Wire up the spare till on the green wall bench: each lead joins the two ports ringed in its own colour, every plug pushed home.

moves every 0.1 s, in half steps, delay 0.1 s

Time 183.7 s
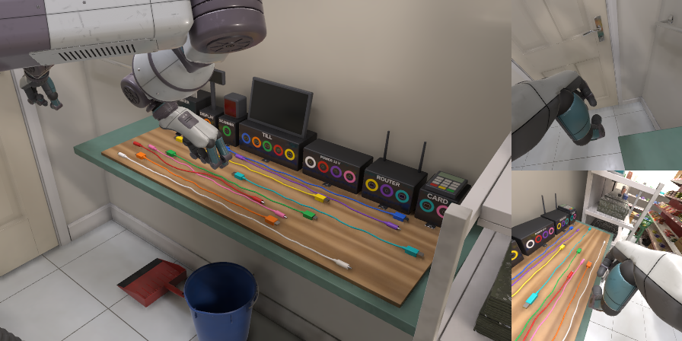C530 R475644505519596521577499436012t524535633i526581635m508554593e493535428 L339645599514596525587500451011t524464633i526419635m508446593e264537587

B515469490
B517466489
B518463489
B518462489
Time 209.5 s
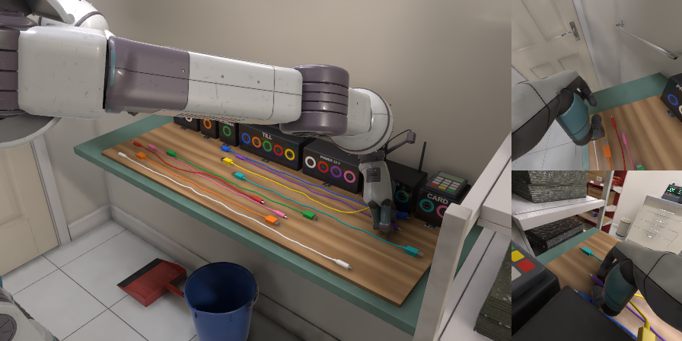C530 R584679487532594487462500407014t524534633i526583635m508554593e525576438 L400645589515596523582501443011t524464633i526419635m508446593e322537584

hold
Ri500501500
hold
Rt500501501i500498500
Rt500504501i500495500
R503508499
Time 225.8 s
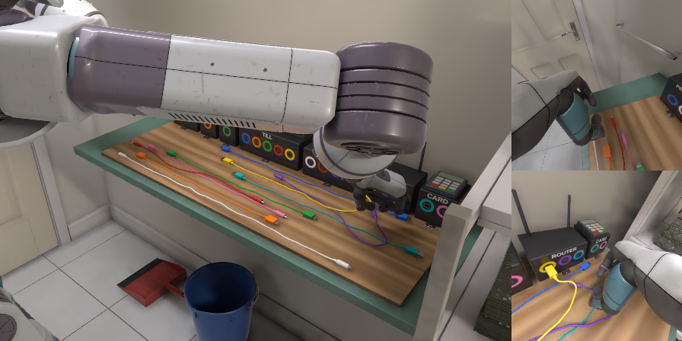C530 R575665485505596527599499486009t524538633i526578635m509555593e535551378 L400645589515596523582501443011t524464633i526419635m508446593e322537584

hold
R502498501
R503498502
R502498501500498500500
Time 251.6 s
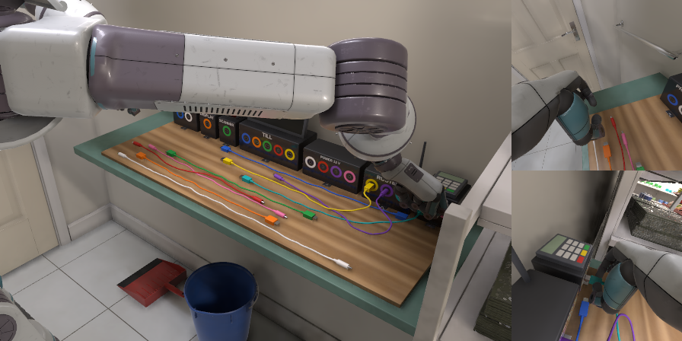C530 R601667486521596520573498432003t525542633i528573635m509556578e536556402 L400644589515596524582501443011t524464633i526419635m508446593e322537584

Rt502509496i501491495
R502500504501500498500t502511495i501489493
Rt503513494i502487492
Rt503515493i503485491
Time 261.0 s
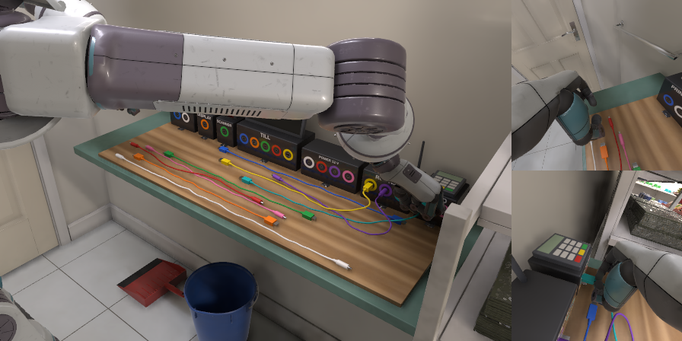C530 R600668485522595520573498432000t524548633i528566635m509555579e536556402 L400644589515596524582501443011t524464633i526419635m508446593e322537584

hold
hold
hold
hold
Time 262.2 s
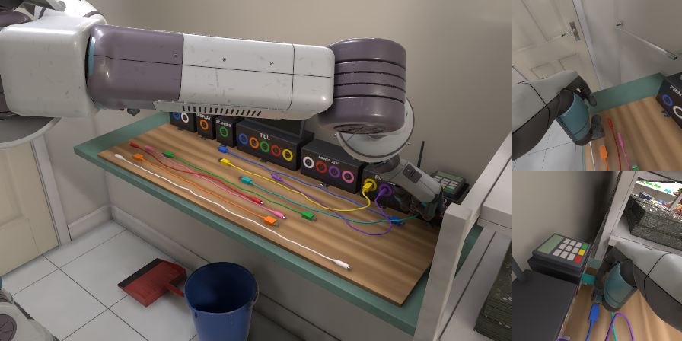C530 R600668485522595520573498432000t524548633i528566635m509555579e536556402 L400644589515596524582501443011t524464633i526419635m508446593e322537584

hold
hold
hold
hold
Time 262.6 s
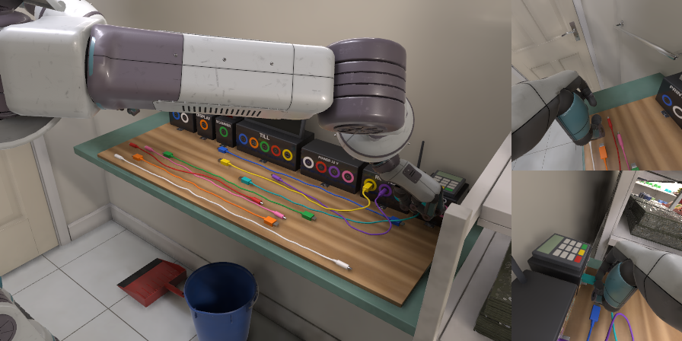C530 R600668485522595520573498432000t523548633i528566635m509555579e536556402 L400644589515596524582501443011t524464633i526419635m508446593e322537584

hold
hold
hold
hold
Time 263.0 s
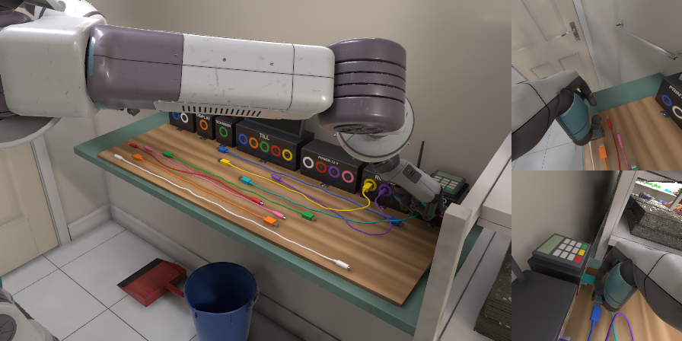C530 R600668485522595520573498432000t523548633i528566635m509555579e536556402 L400644588515596524582501443011t524464633i526419635m508446593e322537584

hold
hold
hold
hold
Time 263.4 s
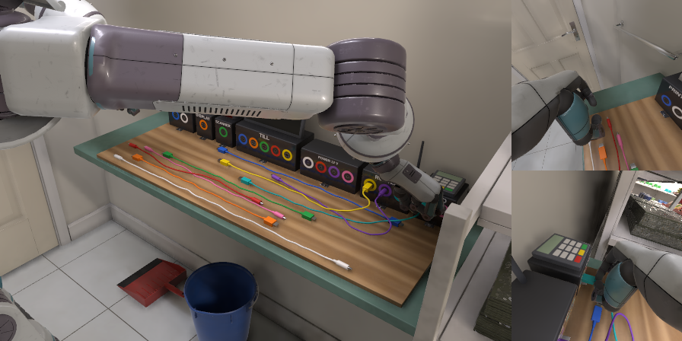C530 R600668485522595520573498432000t523548633i528566635m509555579e536556402 L400644588515596524582501443011t524464633i526419635m508446593e322537584

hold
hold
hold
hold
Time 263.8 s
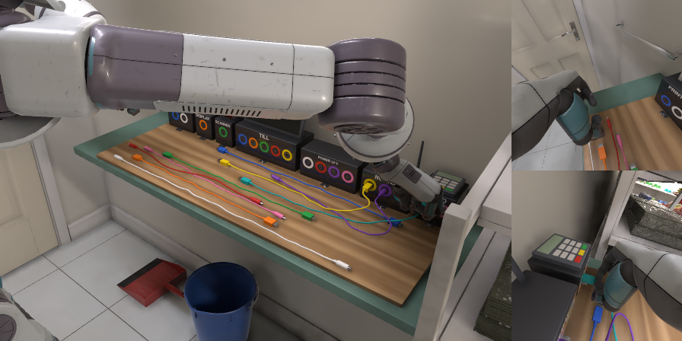C530 R600668485522595520573498432000t523548633i528566635m509555579e536556402 L400644588515596524582501443011t524464633i526419635m508446593e322537584

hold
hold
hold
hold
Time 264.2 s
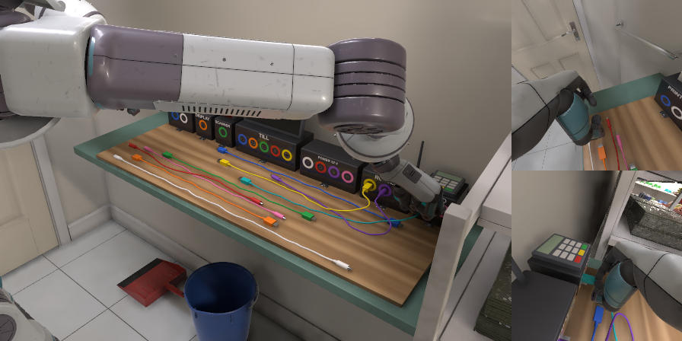C530 R600668485522595520573498432000t523548633i528566635m509555579e536556402 L400644588515596524582501443011t524464633i526419635m508446593e322537584

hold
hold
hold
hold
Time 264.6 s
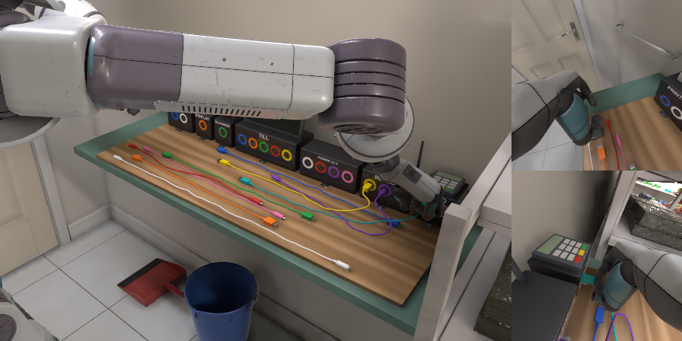C530 R600668485522595520573498432000t523548633i528566635m509555579e536556402 L400644588515596524582501443011t524464633i526419635m508446593e322537584

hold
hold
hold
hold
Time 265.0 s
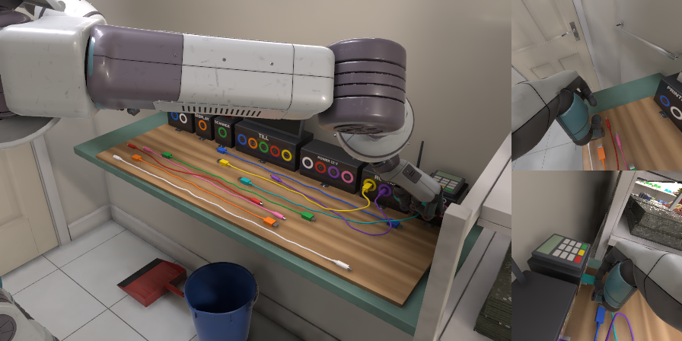C530 R600668485522595520573498432000t523548633i528566635m509555579e536556402 L400644588515596524582501443011t524464633i526419635m508446593e322537584

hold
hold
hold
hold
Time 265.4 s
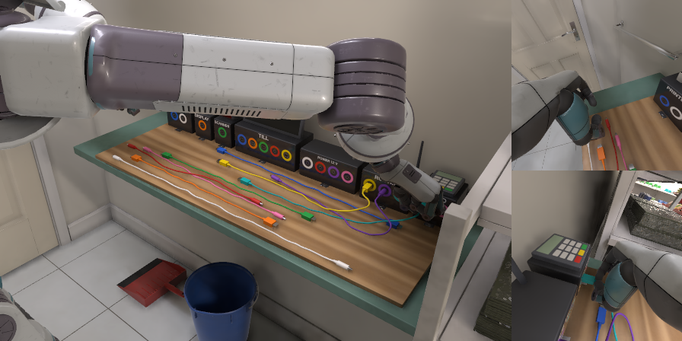C530 R600668485522595520573498432000t523548633i528566635m509555579e536556402 L400644588515596524582501443011t524464633i526419635m508446593e322537584

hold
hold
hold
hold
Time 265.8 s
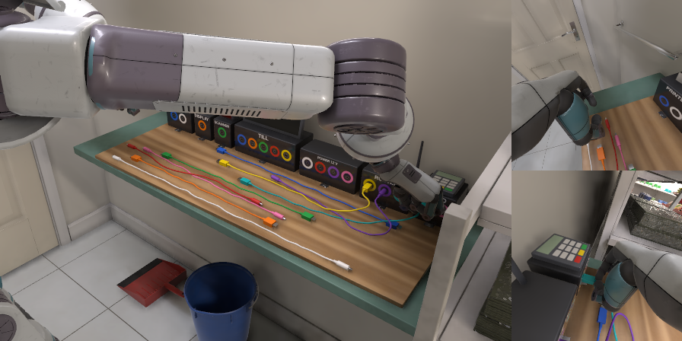C530 R600668485522595520573498432000t523548633i528566635m509555579e536556402 L400644588515596524582501443011t524464633i526419635m508446593e322537584

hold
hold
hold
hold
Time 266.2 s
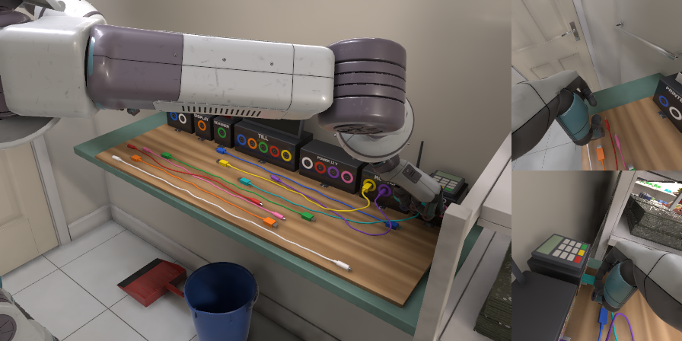C530 R600668485522595520573498432000t523548633i528566635m509555579e536556402 L400644588515596524582501443011t524464633i526419635m508446593e322537584

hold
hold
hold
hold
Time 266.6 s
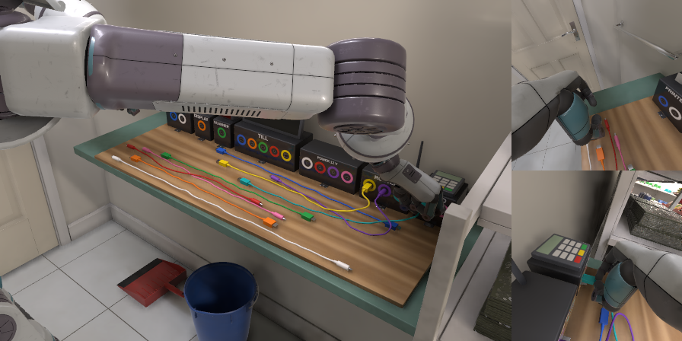C530 R600668485522595520573498432000t523548633i528566635m509555579e536556402 L400644588515596524582501443011t524464633i526419635m508446593e322537584

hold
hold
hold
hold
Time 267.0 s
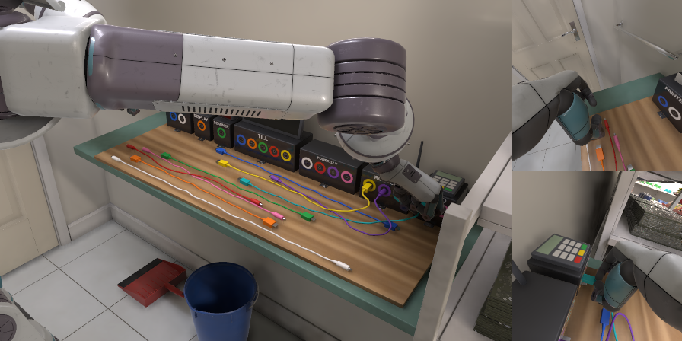C530 R600668485522595520573498432000t523548633i528566635m509555579e536556402 L400644588515596524582501443011t524464633i526419635m508446593e322537584

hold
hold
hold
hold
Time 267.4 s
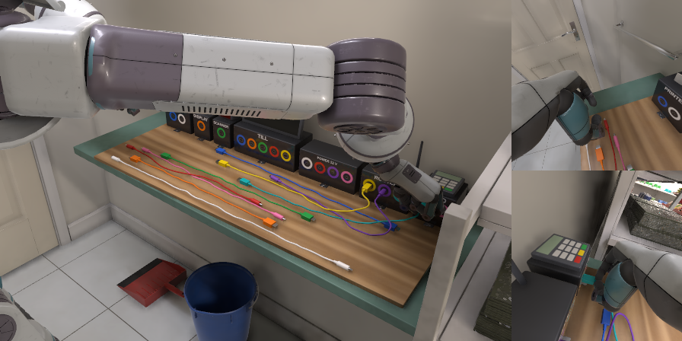C530 R600668485522595520573498432000t523548633i528566635m509555579e536556402 L400644588515596524582501443011t524464633i526419635m508446593e322537584

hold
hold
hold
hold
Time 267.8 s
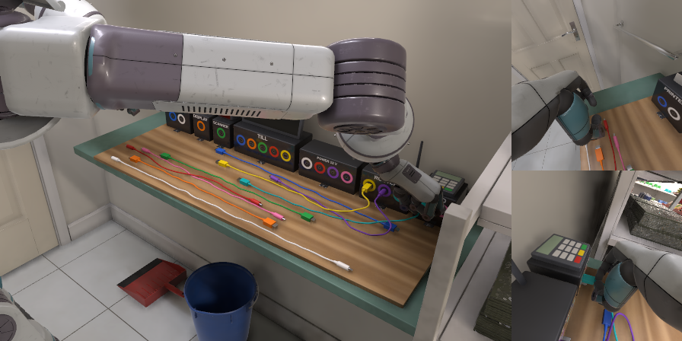C530 R600668485522595520573498432000t523548633i528566635m509555579e536556402 L400644588515596524582501443011t524464633i526419635m508446593e322537584

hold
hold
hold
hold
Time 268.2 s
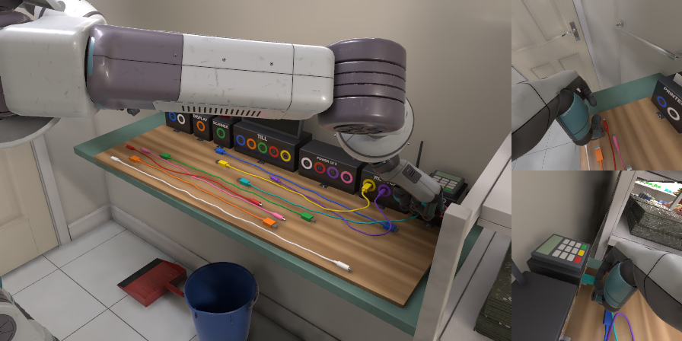C530 R600668485522595520573498432000t523548633i528566635m509555579e536556402 L400644588515596524582501443011t524464633i526419635m508446593e322537584

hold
R505498503t504518489i504482488
R502498501t502508494i501493494m500499505
R500500500t501494500i499508499m500498509
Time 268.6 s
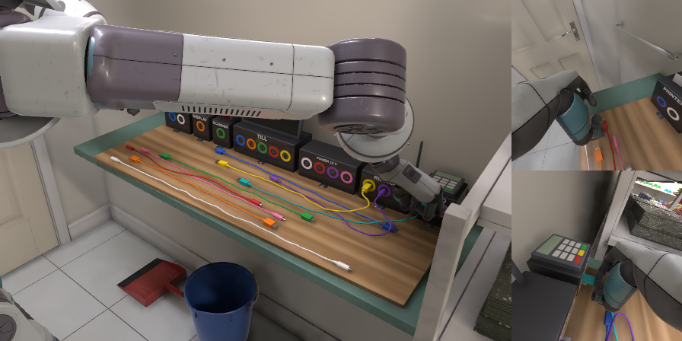C530 R600668485522595520573498432000t523548633i528566635m509555579e536556401 L400644589515596524582501443011t524464633i526419635m508446593e322537584

R498498499t501488502i498515500m500500508
R498498499t501487502i498516501m500500506
Rm500501506
R498500499t500497499i500503501
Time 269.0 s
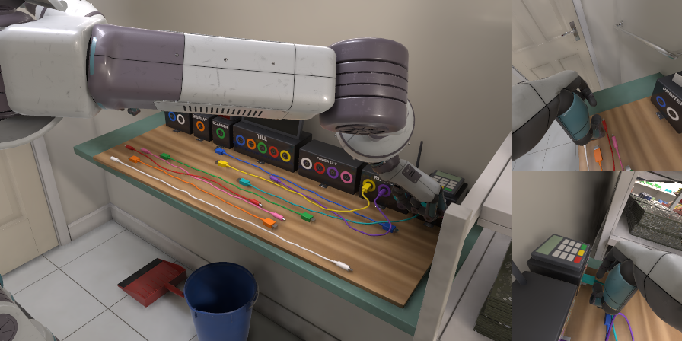C530 R600668484522595520573498432011t524536634i526580635m509554588e536556401 L400645589515596523582501443011t524464633i526419635m508446593e322537584

R496496495
R488478486t500501499i500498500
R478460475500498500500i500499500
R457452474502484501500
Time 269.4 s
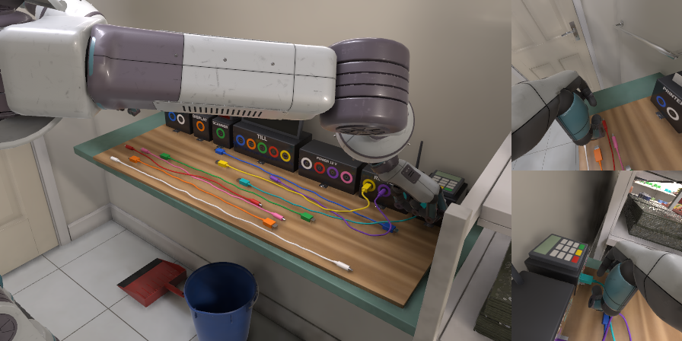C530 R598665483522595520573498432012t524535633i526581635m509555592e536553396 L400645589515596523582501443011t524464633i526419635m508446593e322537584

R438462483501470503500
R428476510499462502500e499476452
R427490540499460502500e499484486
R426500560499462502500e501492503
